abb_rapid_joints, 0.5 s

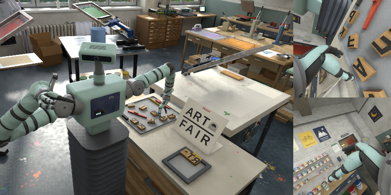R joints 30 82 29 132 65 -83 147, 394 -345 678, 87 48 3, 44 -82 35, 81, tips 13 -10 103, 18 89 104, 3 90 105. L joints 17 108 -123 87 11 80 -55, -9 576 71, 30 6 -95, -20 98 0, 70, tips 12 2 105, 18 -81 106, 3 -81 105. Torso joints 361. Base. Camera 1043 -560 1083, -65 58 -49, 63 77 9
T_ROB_R: MoveAbsJ [30.2,81.9,29.4,132.2,65.5,-82.9,147.1], vmax, fine, tool0;
T_ROB_R: g_MoveTo 80.6;
T_ROB_R: Set_thumb [12.6,-10.3,103.3];
T_ROB_R: Set_index [17.8,89.0,104.3];
T_ROB_R: Set_middle [3.4,89.6,105.3];
T_ROB_L: MoveAbsJ [16.8,107.8,-123.1,86.6,11.0,80.3,-54.9], vmax, fine, tool0;
T_ROB_L: g_MoveTo 70.3;
T_ROB_L: Set_thumb [12.2,2.0,104.5];
T_ROB_L: Set_index [18.1,-80.7,105.8];
T_ROB_L: Set_middle [3.5,-81.0,105.4];
Set_torso [360.5];
Set_base [0.0,0.0,0.0];

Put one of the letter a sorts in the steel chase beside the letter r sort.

T_ROB_R: MoveAbsJ [30.2,82.0,29.3,132.2,65.5,-83.0,147.2], vmax, fine, tool0;
T_ROB_L: MoveAbsJ [13.2,102.3,-124.1,78.3,12.7,87.3,-58.6], vmax, fine, tool0;
T_ROB_L: g_MoveTo 69.8;
T_ROB_L: Set_middle [3.5,-81.1,105.4];
Set_base [0.1,0.1,0.0];
